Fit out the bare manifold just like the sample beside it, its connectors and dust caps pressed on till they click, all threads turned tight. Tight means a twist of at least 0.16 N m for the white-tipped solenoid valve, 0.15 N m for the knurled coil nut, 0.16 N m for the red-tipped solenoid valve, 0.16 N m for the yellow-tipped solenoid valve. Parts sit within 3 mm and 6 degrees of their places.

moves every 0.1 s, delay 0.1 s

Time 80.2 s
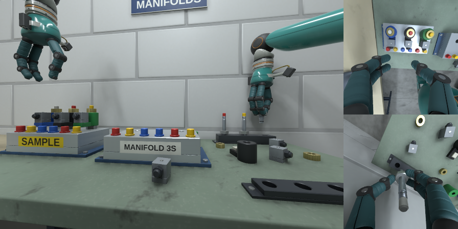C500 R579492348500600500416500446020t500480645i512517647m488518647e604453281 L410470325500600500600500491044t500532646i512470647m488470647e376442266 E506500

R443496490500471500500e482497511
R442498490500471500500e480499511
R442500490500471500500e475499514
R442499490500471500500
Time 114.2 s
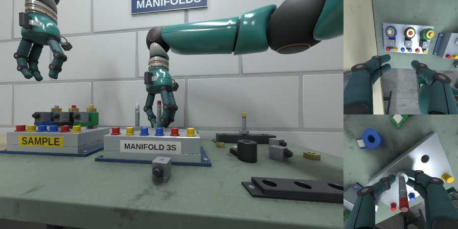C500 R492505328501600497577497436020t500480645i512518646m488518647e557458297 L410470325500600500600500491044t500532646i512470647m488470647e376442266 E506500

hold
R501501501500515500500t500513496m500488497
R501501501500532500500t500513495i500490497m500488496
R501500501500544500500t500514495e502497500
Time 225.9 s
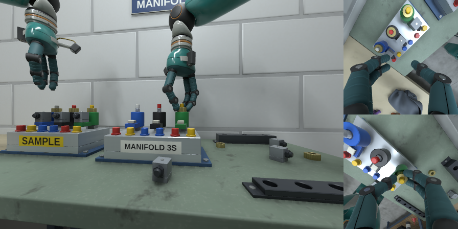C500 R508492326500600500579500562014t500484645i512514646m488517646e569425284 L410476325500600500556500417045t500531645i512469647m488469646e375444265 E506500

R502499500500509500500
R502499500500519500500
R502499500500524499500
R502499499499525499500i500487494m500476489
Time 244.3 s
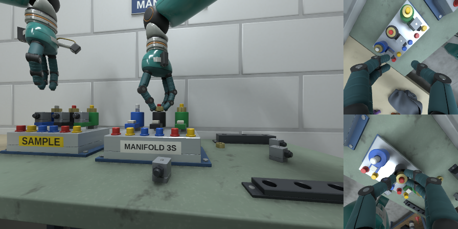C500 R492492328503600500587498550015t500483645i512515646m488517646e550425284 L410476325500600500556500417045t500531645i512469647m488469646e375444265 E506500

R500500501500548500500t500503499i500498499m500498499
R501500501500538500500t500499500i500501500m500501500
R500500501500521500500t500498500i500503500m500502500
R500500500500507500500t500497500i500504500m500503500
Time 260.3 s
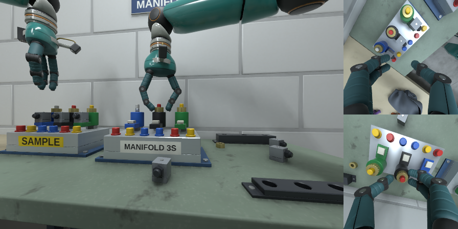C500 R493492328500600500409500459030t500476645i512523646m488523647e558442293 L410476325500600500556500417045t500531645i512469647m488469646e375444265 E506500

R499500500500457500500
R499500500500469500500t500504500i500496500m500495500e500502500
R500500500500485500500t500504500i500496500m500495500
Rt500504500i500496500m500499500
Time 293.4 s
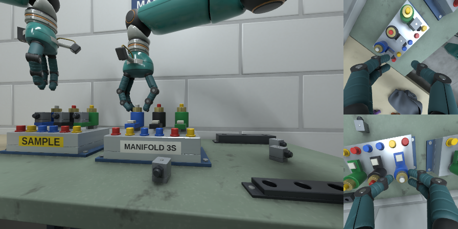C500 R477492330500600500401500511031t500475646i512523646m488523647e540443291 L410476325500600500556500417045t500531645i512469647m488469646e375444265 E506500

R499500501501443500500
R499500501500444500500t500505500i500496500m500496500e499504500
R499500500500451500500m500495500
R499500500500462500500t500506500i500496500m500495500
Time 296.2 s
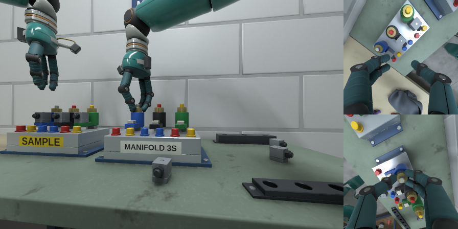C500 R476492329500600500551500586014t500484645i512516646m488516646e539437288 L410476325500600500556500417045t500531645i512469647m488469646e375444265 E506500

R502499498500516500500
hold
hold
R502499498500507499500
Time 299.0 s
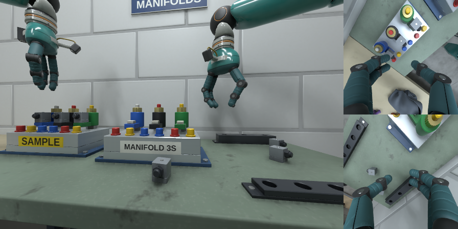C500 R545490331500600500424500565036t500473645i512526646m488526647e601440279 L410476325500600500556500417045t500531645i512469647m488469646e375444265 E506500

R559508503501452500500
R557509503501453500500
R551512502500458499500
R542516502500465499500
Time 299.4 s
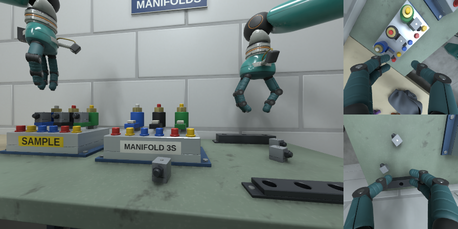C500 R570494331499600500400499500036t500472645i512526646m488526647e614446271 L410476325500600500556500417045t500531645i512469647m488469646e375444265 E506500

R526526502501478499500e513510490
R512535501501490500500e508509495
R504531500500496500500e504511500
R500521500e502509501
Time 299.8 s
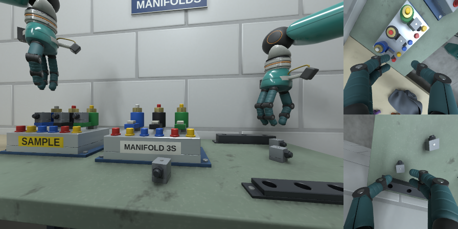C500 R580505332500600500404500473036t500472645i512526646m488526647e618450268 L410476325500600500556500417045t500531645i512469647m488469646e375444265 E506500

R499510500e500502501
R499503500
hold
hold
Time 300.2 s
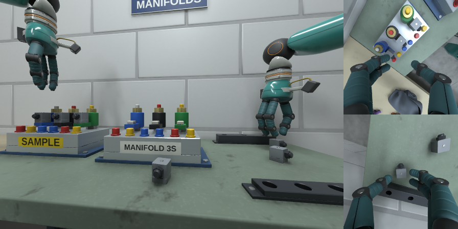C500 R580511332500600500404500471036t500472645i512526646m488526647e618452268 L410476325500600500556500417045t500531645i512469647m488469646e375444265 E506500

hold
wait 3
R501499501
hold
hold
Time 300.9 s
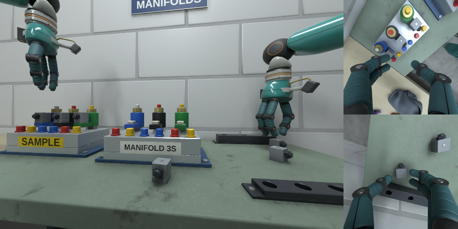C500 R580510332500600500404500472036t500472645i512526646m488526647e618452268 L410476325500600500556500417045t500531645i512469647m488469646e375444265 E506500

hold
R500507499500499500500
R500514499500498500500t500504500i500497500m500496500
R501518500500498500500i500496500m500495500
R501517500t500504500m500495500
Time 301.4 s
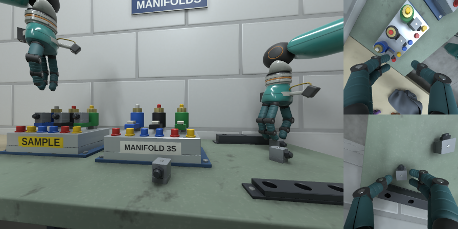C500 R581515332500600500405500469031t500475645i512524646m488523647e619454268 L410476325500600500556500417045t500531645i512469647m488469646e375444265 E506500

R500510500t500504500i500496500m500495500
Rt500504500i500496500m500495500
Rt500504500i500496500m500495500
Rt500504500i500496500m500495500
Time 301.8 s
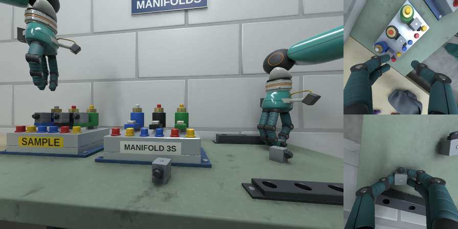C500 R581518332500600500405500469023t500479645i512521646m488519647e619455268 L410476325500600500556500417045t500531645i512469647m488469646e375444265 E506500

Rt500500501i500501500m500499500
Rt500505498i500497499m500496498
Rt500510496i500494498m500493497
R500499500t500513494i500491497m500490496
R500495500t500512495i500491497
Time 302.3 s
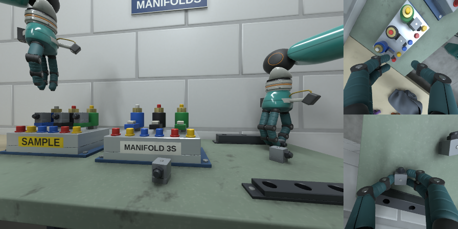C500 R581518332500600500405500469021t500480645i512520646m488517646e619455268 L410476325500600500556500417045t500531645i512469647m488469646e375444265 E506500

R500490500i500490497m500490497
R500487499t500511496
R500488499
R500493500
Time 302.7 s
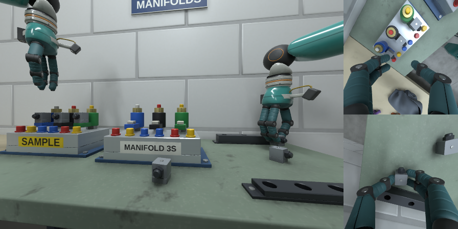C500 R581514332500600500405500469020t500481645i512519646m488517646e619453268 L410476325500600500556500417045t500531645i512469647m488469646e375444265 E506500

hold
hold
R492496499500501500500t500514495i500488497m500487496
R483492496500503500500t500522490i500482493m500481492
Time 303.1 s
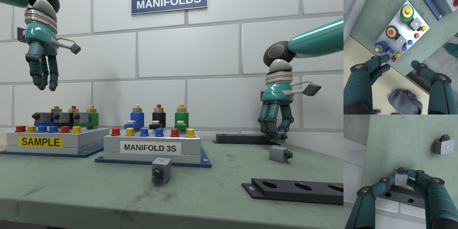C500 R580512332500600500405500470020t500481645i512519646m488517646e618453268 L410476325500600500556500417045t500531645i512469647m488469646e375444265 E506500

R468486493500506500500t500525488i500480492m500479491
R456481491500508500500t500526488m500479491e483488514
R449477489499509499500e478484516
R446476488499510500500t500525488i500480492
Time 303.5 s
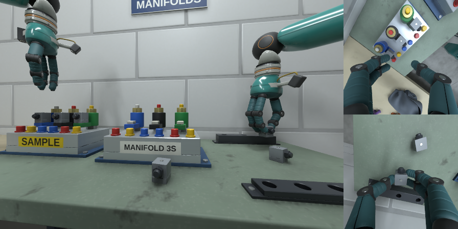C500 R565505329500600500402500479018t500482645i512518646m488517646e612448273 L410476325500600500556500417045t500531645i512469647m488469646e375444265 E506500

R445475488500510500500
R445475488500510500500
R444475488499511500500e465483517
R444475489499511501500e462481515
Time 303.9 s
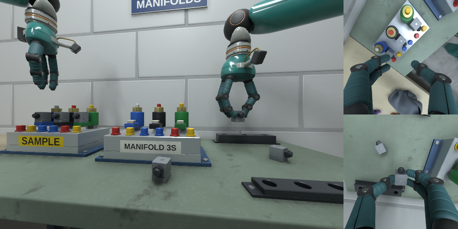C500 R544495324501600500400501492018t500482645i512518646m488517646e602444279 L410476325500600500556500417045t500531645i512469647m488469646e375444265 E506500

R445476489500510501500e460482513
R447477488500510500500e458483511
R452481489500509500500e461486508
R461490492500507500500e468491506
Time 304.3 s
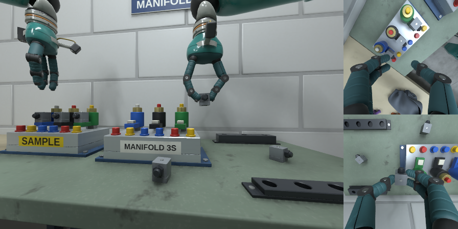C500 R517484319501600500400501510018t500482645i512518646m488517646e580434286 L410476325500600500556500417045t500531645i512469647m488469646e375444265 E506500

R476511495500505501500e482501506
R488527498
R497529500
R500520500500500500500
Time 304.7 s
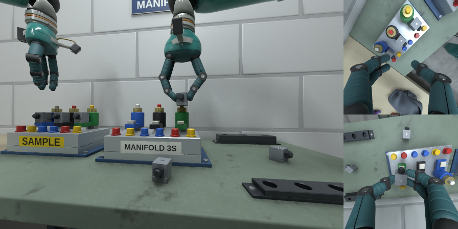C500 R507488317500600500401500516018t500482645i512518646m488517646e575435288 L410476325500600500556500417045t500531645i512469647m488469646e375444265 E506500

R500511500
hold
hold
hold
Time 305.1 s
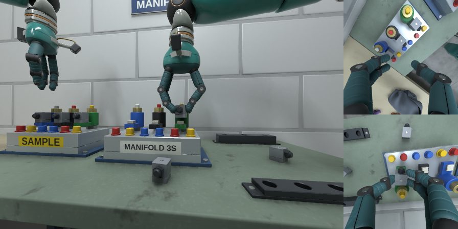C500 R507494317500600500401500516018t500482645i512518646m488517646e576438289 L410476325500600500556500417045t500531645i512469647m488469646e375444265 E506500

hold
R500503501499494503500
R499507501498489505500
R500509501
R500510500500497501500
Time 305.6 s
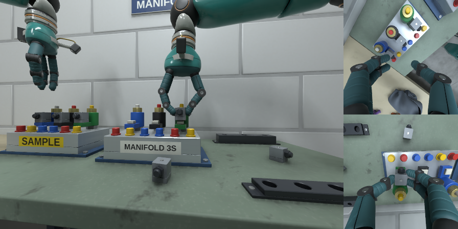C500 R507496317496600498400496506018t500482645i512518646m488517646e577440290 L410476325500600500556500417045t500531645i512469647m488469646e375444265 E506500

R500511500500499500500
R500512500
R500515500
R500518500
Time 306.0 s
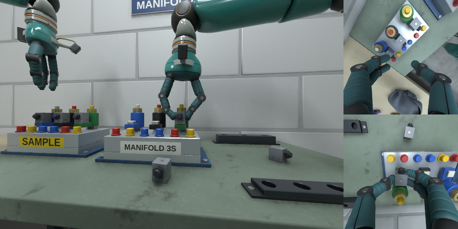C500 R507498317495600499400495505018t500482644i512518646m488517646e578443291 L410476325500600501556500417045t500531645i512469647m488469646e375444265 E506500

R500518500e499505502
hold
R500513500
R500507500
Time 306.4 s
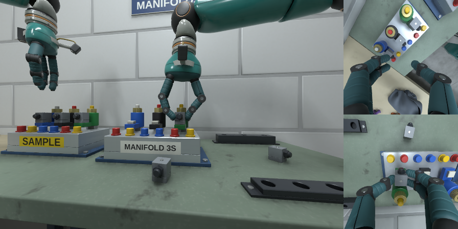C500 R507498317495600499400495505018t500482644i512518645m488516646e578442290 L410476325500600500556500417045t500531645i512469647m488469646e375444265 E506500

R500502500
R500498500
R500498500
R500498500
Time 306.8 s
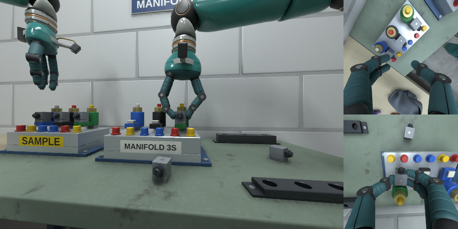C500 R507497317496600498400496505018t500482644i512518646m488517646e578442290 L410476325500600500556500417045t500531645i512469647m488469646e375444265 E506500

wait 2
Rt500513495i500490496m500489496
Rt500500499i500499500m500499500
Rt500499500i500501500m500501500
Rt500498500i500502500m500503500
Rt500497500i500503500m500503500
Rt500494500i500506500m500507500
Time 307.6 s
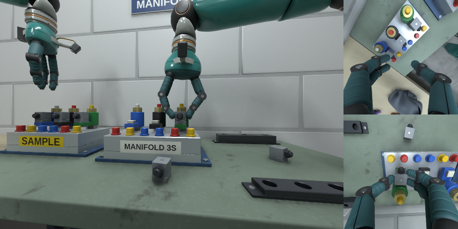C500 R507497317496600498400496505024t500479645i512521646m488519647e578441290 L410476325500600500556500417045t500531645i512469647m488469646e375444265 E506500

Ri500505500
Rt500496501m500505500
hold
hold
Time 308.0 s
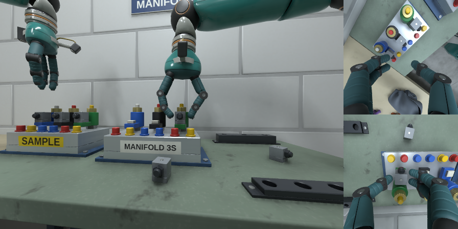C500 R507497317496600498400496505034t500474645i512526646m488525647e578441290 L410476325500600500556500417045t500531645i512469647m488469646e375444265 E506500

R500496500
R500488500
R504481499500499500500
R510478499500497500500
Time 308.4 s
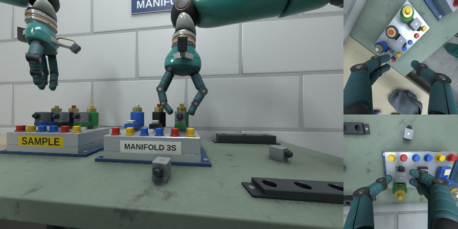C500 R507492317496600498400496505036t500473646i512526646m488526647e578440289 L410476325500600500556500417045t500531645i512469647m488469646e375444265 E506500

R523485498500494500500e518492491
R539498496501490499500
R551508495501486499500
R557513495501484499500
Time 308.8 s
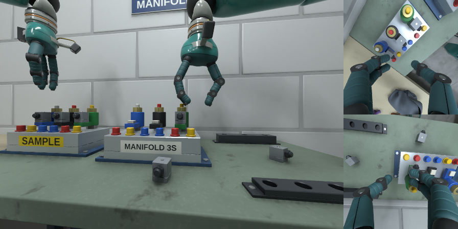C500 R523490315497600499401497490036t500473646i512526646m488526647e591440284 L410476325500600500556500417045t500531645i512469647m488469646e375444265 E506500

R559514495501484498500e545509477
R559513495501484498500
R558513495501485499500
R556513495500485499500
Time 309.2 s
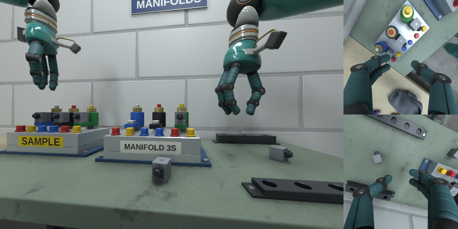C500 R549496313499600500406499467036t500473646i512526646m488526647e611445273 L410476325500600500556500417045t500531645i512469647m488469646e375444265 E506500

R545517496500488499500
R527526497501492499500e518509483
R513529499e510507491
R504524500500499499500
